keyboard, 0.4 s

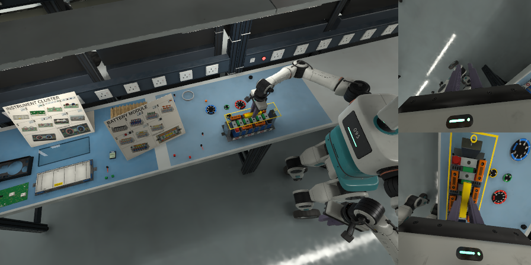R 304 1091 729, -1 100 1, -27 -1 96, 22. L 492 940 99, 0 100 0, -89 0 46, 22. Base. Camera 2004, -3 87 48, 100 3 0

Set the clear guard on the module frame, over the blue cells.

R> a2 f5 s2 x11
